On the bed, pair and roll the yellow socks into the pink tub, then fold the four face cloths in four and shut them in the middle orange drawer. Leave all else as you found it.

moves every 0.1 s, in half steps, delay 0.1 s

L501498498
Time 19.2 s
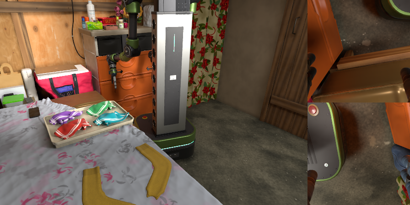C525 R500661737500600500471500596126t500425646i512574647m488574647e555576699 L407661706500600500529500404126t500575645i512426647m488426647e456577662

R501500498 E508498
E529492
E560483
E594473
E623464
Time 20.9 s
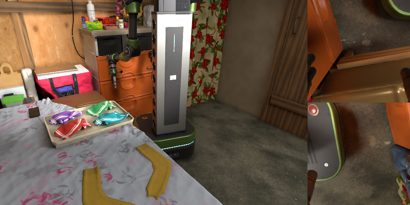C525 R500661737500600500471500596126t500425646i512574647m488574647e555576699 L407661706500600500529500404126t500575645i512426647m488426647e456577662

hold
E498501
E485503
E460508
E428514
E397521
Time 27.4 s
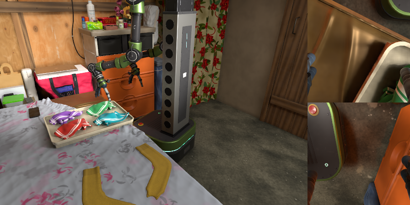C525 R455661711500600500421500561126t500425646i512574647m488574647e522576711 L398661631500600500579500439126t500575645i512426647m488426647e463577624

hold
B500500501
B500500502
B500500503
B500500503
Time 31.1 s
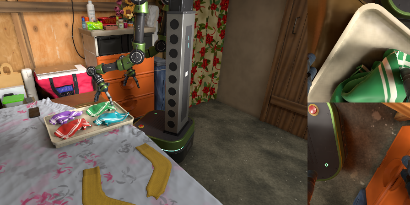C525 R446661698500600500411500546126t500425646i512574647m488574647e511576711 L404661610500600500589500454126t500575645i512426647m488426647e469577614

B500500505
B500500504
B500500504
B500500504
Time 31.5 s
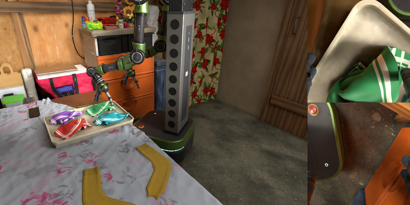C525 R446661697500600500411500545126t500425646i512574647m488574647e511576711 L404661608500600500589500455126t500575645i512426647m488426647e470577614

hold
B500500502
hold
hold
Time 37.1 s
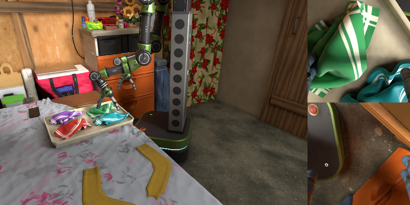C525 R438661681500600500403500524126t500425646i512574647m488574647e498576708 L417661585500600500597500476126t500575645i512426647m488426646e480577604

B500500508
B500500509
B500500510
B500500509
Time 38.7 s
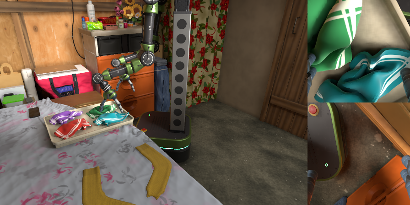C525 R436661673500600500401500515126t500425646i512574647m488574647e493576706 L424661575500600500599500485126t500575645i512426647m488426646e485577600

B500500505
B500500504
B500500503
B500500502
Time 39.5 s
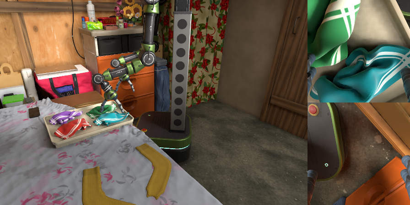C525 R435661671500600500401500513126t500425646i512574647m488574647e492576705 L426661573500600500599500487126t500575645i512426647m488426646e486577600

B500500508
B500500510
hold
hold
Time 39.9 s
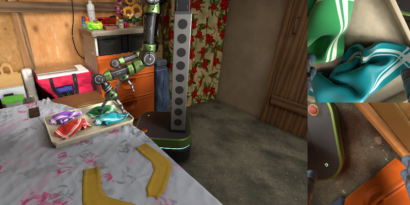C525 R435661669500600500401500511126t500425646i512574647m488574647e491576705 L427661571500600500599500489126t500575645i512426647m488426646e487577599

B500500501
hold
B500500502
B500500502
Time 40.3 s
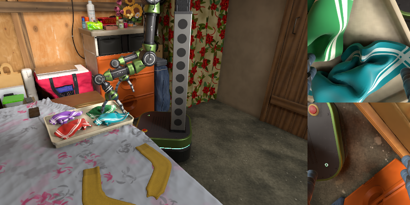C525 R435661669500600500401500511126t500425646i512574647m488574647e491576705 L428661571500600500599500489126t500575645i512426647m488426646e487577599

B500500503
B500500504
B500500505
B500500505
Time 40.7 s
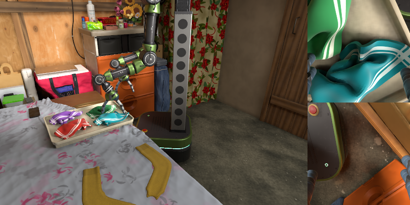C525 R435661668500600500400500509126t500425646i512574647m488574647e491576704 L429661570500600500600500491126t500575645i512426647m488426646e488577599

B500500505
B500500506
B500500506
B500500507
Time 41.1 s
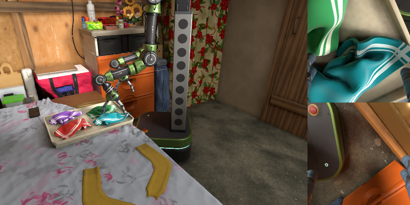C525 R435661667500600500400500508126t500425646i512574647m488574647e490576704 L430661569500600500600500492126t500575645i512426647m488426646e489577598

B500500507
B500500508
B500500508
B500500508
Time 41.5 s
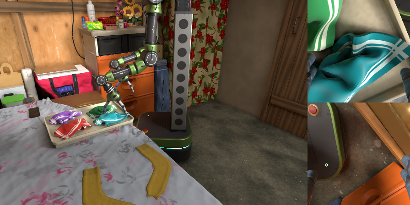C525 R434661665500600500400500506126t500425646i512574647m488574647e489576703 L432661567500600500600500494126t500575645i512426647m488426646e490577598

B500500508
B500500509
B500500509
B500500509
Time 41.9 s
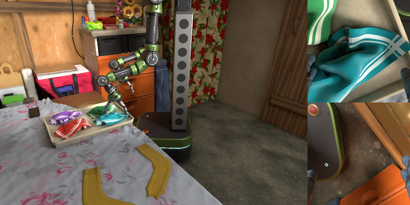C525 R434661663500600500400500503126t500425646i512574647m488574647e487576703 L434661565500600500600500497126t500575645i512426647m488426646e491577597

B500500509
B500500509
B500500509
B500500509
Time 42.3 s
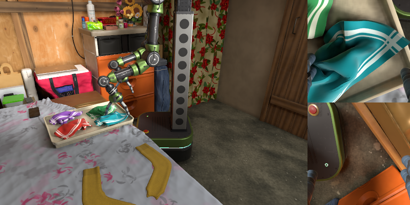C525 R434661661500600500400500500126t500425646i512574647m488574647e486576702 L437661562500600500600500500126t500575645i512426647m488426646e493577596

B500500509
B500500509
B500500509
B500500509
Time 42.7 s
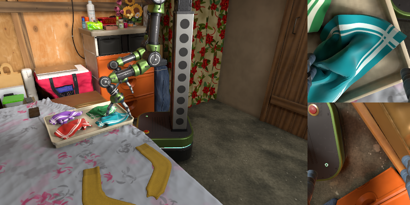C525 R434661658500600500400500498126t500425646i512574647m488574647e485576701 L439661560500600500600500502126t500575645i512426647m488426646e494577596

B500500509
B500500508
B500500508
B500500508
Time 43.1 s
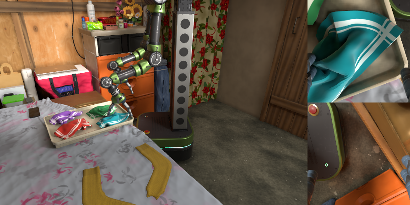C525 R434661656500600500400500495126t500425646i512574647m488574647e484576700 L441661558500600500600500505126t500575645i512426647m488426646e496577595

B500500507
B500500506
B500500506
B500500506
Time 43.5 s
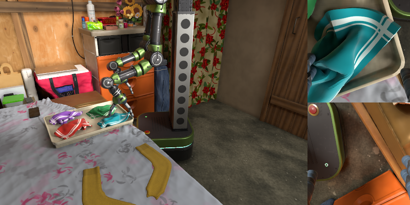C525 R434661655500600500400500493126t500425646i512574647m488574647e483576699 L443661557500600500600500507126t500575645i512426647m488426646e497577595

B500500505
B500500505
B500500505
B500500504
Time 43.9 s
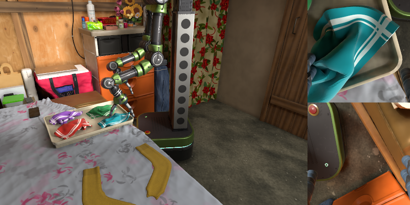C525 R434661653500600500400500492126t500425646i512574647m488574647e482576699 L445661556500600500600500508126t500575645i512426647m488426646e498577594

B500500503
hold
B500500502
hold
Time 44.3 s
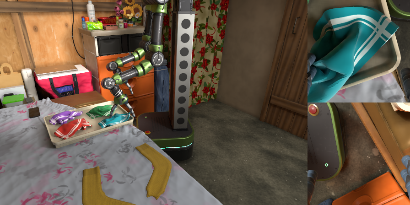C525 R434661653500600500400500491126t500425646i512574647m488574647e482576698 L445661555500600500600500509126t500575645i512426647m488426646e498577594

hold
B500500505
B500500517
B500500533
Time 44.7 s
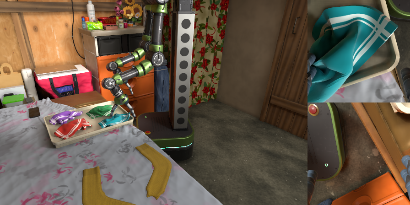C525 R434661651500600500401500489126t500425646i512574647m488574647e481576698 L448661554500600500599500511126t500575645i512426647m488426646e500577594

B500500547
B500500558
Lm500502501 B500500567
B500500573
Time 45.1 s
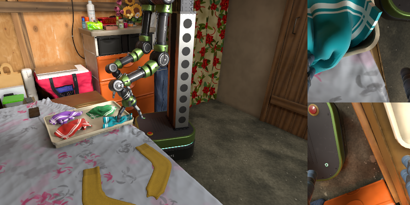C525 R435661637500600500404500473126t500425646i512574647m488574647e474576691 L465661544500600500596500527126t500575645i512423645m488425646e510577592

Lm500501500 B500500574
B500500570
B500500564
Lm500499500 B500500555
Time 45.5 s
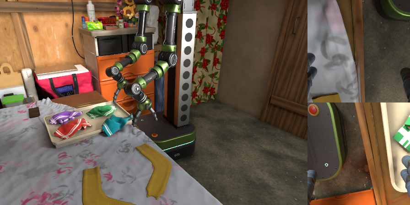C525 R440661620500600500411500454126t500425646i512574647m488574647e467576681 L489661535500600500589500546126t500575645i512426646m488427647e523577591

B500500542
B500500527
B500500512
hold
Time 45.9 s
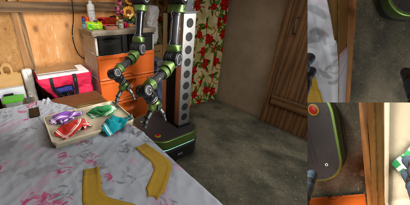C525 R444661614500600500416500446126t500425646i512574647m488574647e465576676 L499661533500600500584500554126t500575645i512426646m488426647e528577592

hold
R501494506499506502500t500504500i500496500m500496500 L501494503499506502500t500496500i500505500m500504500 B500500500
R502490508497514501500t500512500i500488500m500488500 L501490503497514501500t500488500i500512500m500512500
R503484514496524502500 L500482504496524502500t500488500i500512500
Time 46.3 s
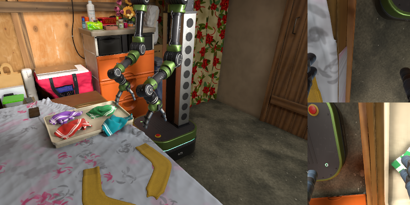C525 R444661614500600500414500448122t500429646i512569647m488569647e466576678 L499661533500600500586500552123t500571646i512431647m488430647e529577592

R501478517496532502500t500511499i500489499m500489499 L498476503496532502500t500489500i500511500m500511500
R500474523495540504500t500511499i500490499m500490499 L499472506495540504500t500489500i500511500m500510500
R497470524492544505500t500511500i500489500m500489500 L497470508493544503500t500489500i500511500m500511500
R496468528492546505500t500512500i500488500m500488500 L496466507492546505500t500489500i500511500m500511500
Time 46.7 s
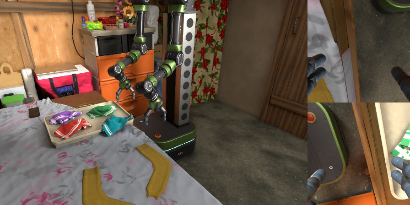C525 R443657617498600498406497467094t500444645i512555646m488555646e469577685 L499657533498600498594503533095t500556646i512445647m488444647e531577597

R495466530492546505500t500513500i500487500m500487500 L495466508492546505500t500489500i500511500m500511500
R493466531493546503500t500512500i500488500m500488500 L495464508492546505500t500489500i500511500m500511500
R489464533493546503500t500512500i500488500m500488500 L495464508492546505500t500489500i500512500m500511500
R487464532492546505500t500512500i500488500m500488500 L493462507492546505500t500489500i500512500m500511500
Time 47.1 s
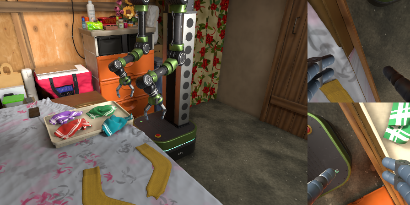C525 R442651622495600495400494492066t500458645i512541647m488541647e474577693 L498651534494600495599506508069t500544646i512458647m488457647e536577602

R486462534492546505500t500501500i500499500m500499500 L493462507492546505500t500489500i500512500m500512500
R483462534494546506500t500508498i500494499m500494499 L492462509493546503500t500497499i500502499m500502499
R483462534492546505500t500503500i500497500m500497500 L492460509493546503500t500487497i500509498m500510498
R482460536493546503500t500505500i500495500m500495500 L492460509493546503500t500498500i500501500m500501500
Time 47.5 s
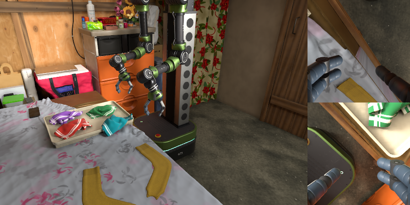C525 R439645627491599493402492518051t500466645i512534646m488534646e481576701 L496645535490599493598508482051t500534645i512467646m488466646e540576607

R479460537494548501500t500500501i500499501m500499501 L490458508493546503500t500488498i500509499m500510499
R476456539496548500500t500511498i500492499m500492499 L487456509493548500500t500501501i500500501m500501501
R469456542494548499500t500502500i500498500m500498500 L482454510494548499500t500494499i500505499m500505499
R464452546494546499500t500507499i500494499m500494499 L479452511493546496500t500504502i500498501m500498501
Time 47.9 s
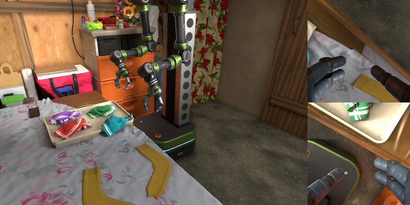C525 R435639633489599492410493544039t500473644i512529646m488529646e487574705 L494638537488599492590507457039t500528645i512472646m488471646e545575610

R460450548494546499500t500496501i500501500m500501500 L475450510495546497500t500503501
R458450552495546497500t500497501 L473450509495546497500
R456450552495546497500 L471448508495548497500t500502500m500499500
R454450551495546497500 L471448508493546496500
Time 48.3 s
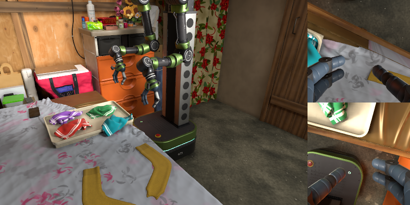C525 R428630641489599492424497565042t500470645i512529646m488529646e494573704 L490630538488599493576504435043t500530646i512470647m488470647e548574611

R454450551497546498500 L470448507493546496500
R453450549497548498500 L470450507495546497500
R453452549495548497500 L471452505495546497500
R455454545495548497500 L474456505494548499500
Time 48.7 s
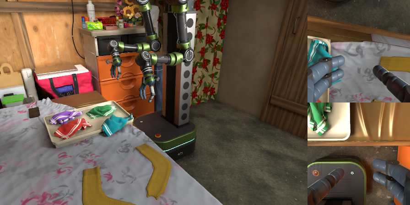C525 R421623649488599492444500583043t500469646i512529646m488529646e497573700 L485622539489599492556500417044t500531646i512470647m488470647e549574610

R457458542495546497500 L477458502495546497500
R461462537499546494500 L478462501498546496500
R460464534501546494500 L479462499499546494500
R462466531503546492500 L480466497500546493500
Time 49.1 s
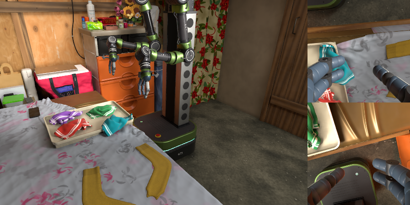C525 R414616655490599493467503595043t500469646i512529646m488529646e497573696 L481616539489599493533497406044t500531646i512470647m488470647e550574610

R462466531503546492500 L480466497501546491500
R463468529503546492500 L482468496501546491500
R463468529503546492500 L482468496501546491500
R465470525501546491500 L482470496503546492500
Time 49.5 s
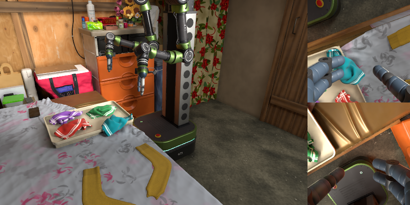C525 R408611660493600497493503600043t500469646i512529646m488529646e493574693 L478611539493600496507497400044t500531646i512470647m488470647e548575609

R465470523501546491500 L482472496503546492500
R466474521503544492500 L484474495503544492500
R469478519503542492500 L486476496501542491500
R474482515501534494500 L489480495501536494500
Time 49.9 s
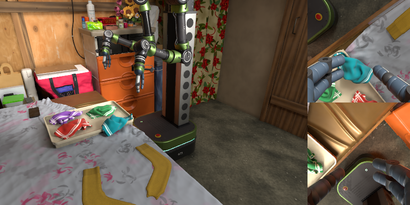C525 R402607663498600499518502598043t500469646i512529646m488529646e488575692 L475606538497600499482499402044t500531646i512470647m488470647e545575607

R481486512501528494500 L492486497501528494500
R489490507 L495490497
L498494499
hold
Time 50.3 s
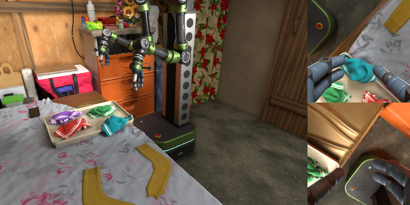C525 R399605664500600500530500595043t500469646i512529646m488529646e486576691 L474605537500600500470500405044t500531646i512470647m488470647e543576606

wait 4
L503500502
R503498502
hold
hold
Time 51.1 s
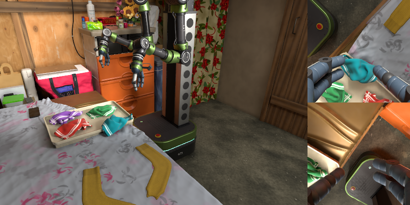C525 R399605664500600500530500595043t500469646i512529646m488529646e486576691 L474605537500600500470500405044t500531646i512470647m488470647e543576606

hold
hold
B500502500
B500506500
B501513500
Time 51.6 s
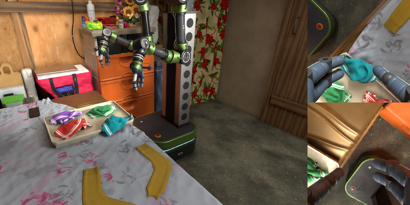C525 R400605664500600500530500595043t500469646i512529646m488529646e486576690 L474605537500600500470500405044t500531646i512470647m488470647e543576605

B501520500
B502528500
B502535499
B503541499
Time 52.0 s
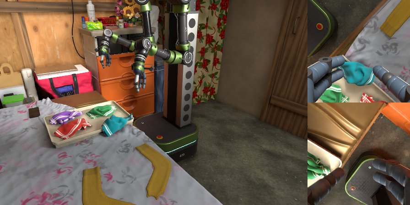C525 R404605656500600499530500595043t500469646i512529646m488529646e492576681 L479605529500600500470500405044t500531646i512470647m488470647e549576595

B503546499
B503552499
B503557499
B503561500
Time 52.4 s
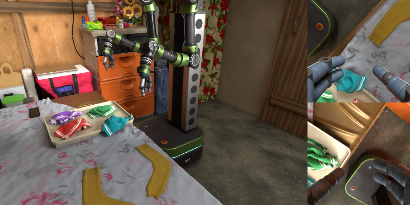C525 R414605639500600499530500595043t500469646i512529646m488529646e502576662 L488605511500600500470500405044t500531646i512470647m488470647e559576577

B504565500
B504568499
B504571498
B504573499
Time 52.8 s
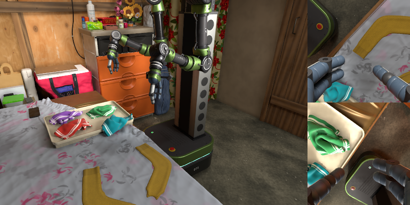C525 R428605614500600500530500595043t500469646i512529646m488529646e516576637 L502605487500600500470500405044t500531646i512470647m488470647e573576552

B505574499
B505574499
B504574499
B504574499
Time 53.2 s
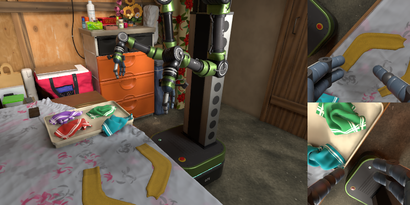C525 R443605587500600500531500595043t500469646i512529646m488529646e532576610 L517605459500600500469500405044t500531646i512470647m488470647e588576524

B504572499
L502498501 B504569499
B504566499
B504563499
